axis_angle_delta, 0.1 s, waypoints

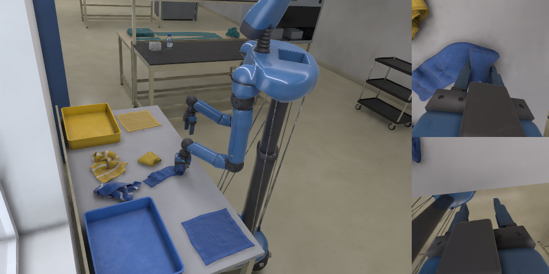R 395 -204 973, 0 0 -100, 66 -75 0, 59. L 383 59 841, 19 -13 -97, -95 -27 -15, 43. Base. Camera 77 1511 2045, 10 -84 -54, -98 -18 11

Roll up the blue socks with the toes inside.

right position: 0.0 0.0 0.0; rotation: -0.05 -0.74 0.67 0.6
left position: 0.6 0.2 0.1; rotation: 0.26 -0.96 0.00 5.2; gripper: 3.3
base: 0.0 0.0 0.0
